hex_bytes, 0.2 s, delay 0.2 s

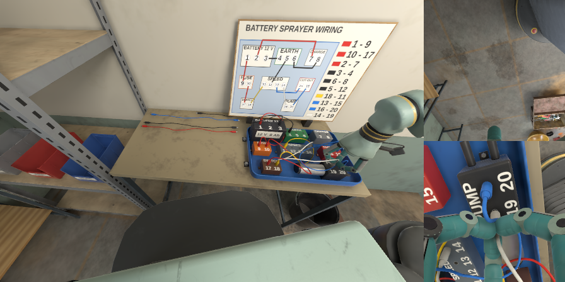R 449 445 268, 0 100 0, -77 0 -64, 2, tips 0 -7 131, 9 4 133, -9 4 133. L -411 205 52, 0 100 0, 98 0 17, 142, tips 0 82 147, 71 -41 147, -71 -41 147. Base. Head -10 50. Camera 530, 0 77 64, 100 0 0

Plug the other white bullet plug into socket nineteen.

80C7F881F800800800FEB8008337E07C67D37C683A7E07B9800800800800800800000800800800800800800800800800800800800800800
